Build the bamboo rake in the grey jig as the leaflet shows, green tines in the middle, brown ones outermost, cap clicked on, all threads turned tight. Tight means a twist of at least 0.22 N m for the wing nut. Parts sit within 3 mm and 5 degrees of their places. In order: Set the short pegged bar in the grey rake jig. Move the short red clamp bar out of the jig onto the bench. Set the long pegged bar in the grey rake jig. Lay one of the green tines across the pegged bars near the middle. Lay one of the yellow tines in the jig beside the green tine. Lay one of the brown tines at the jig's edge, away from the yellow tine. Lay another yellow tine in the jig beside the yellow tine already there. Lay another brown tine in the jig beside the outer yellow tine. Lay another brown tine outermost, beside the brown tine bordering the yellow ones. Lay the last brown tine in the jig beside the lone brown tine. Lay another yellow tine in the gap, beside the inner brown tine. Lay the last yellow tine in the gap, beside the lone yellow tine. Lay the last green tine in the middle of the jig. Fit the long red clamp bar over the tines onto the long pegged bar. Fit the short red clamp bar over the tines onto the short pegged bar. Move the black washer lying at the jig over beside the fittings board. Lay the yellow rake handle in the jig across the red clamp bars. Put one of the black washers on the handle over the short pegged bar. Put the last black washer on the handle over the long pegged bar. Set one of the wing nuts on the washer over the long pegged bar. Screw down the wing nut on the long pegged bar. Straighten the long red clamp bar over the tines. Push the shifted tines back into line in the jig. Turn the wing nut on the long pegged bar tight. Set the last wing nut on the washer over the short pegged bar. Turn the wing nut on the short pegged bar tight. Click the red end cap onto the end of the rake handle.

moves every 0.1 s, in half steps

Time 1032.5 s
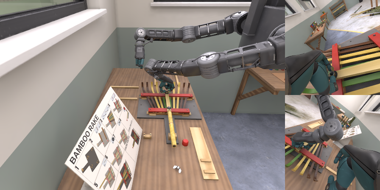C532 R498620525500600500496500400025t516519606i516575608m506543574r490540566e582576567 L540654499501600501403501477007t517469607i518437608m506456574r490460566e579581442

L502498501497522501500
Lt500500499
L500500500
hold
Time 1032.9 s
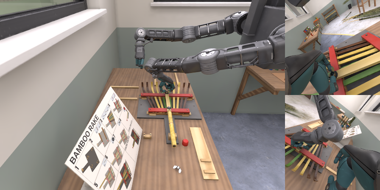C532 R498620525500600500496500400025t516519606i516575608m506543574r490540566e582576567 L540654499500600500401500486007t517469607i518438608m506456574r490460566e580580447

L500498500500490500500
L498494499500468500500
L498488499500442500500i500500499
L498484499500418500500i500499500e482522367
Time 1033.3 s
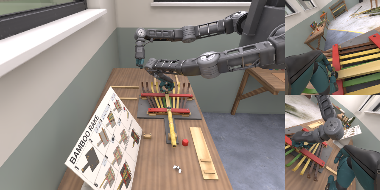C532 R498620525500600500496500400025t516519606i516575608m506543574r490540566e582576567 L539653499500600500406500466007t517469606i518438607m506456574r490460566e578582437

L499480497500400500500e491520354
L500482496500390500500e504520356
L499486497502390501500e516516371
L501492498503398499500e519510393
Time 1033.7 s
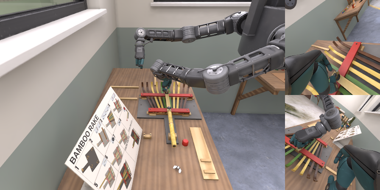C532 R498620525500600500496500400025t516519606i516575608m506543574r490540566e582576567 L539649499500600499453499412007t517469606i518437607m506456574r490460566e577586409

L500494500503404499500e517496414
L500500500503410499500
L500500500502416501500e524518454
L503500499500420500500e531538471
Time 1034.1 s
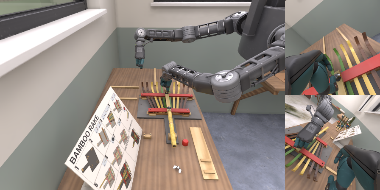C532 R498620525500600500496500400025t516519606i516575608m506543574r490540566e582576567 L539649498500600500515500401007t517469606i518437607m506456574r490460566e581586395

L503500499501418498500
L499500497500418500500
L498500499500412500500
L500500500500400500500
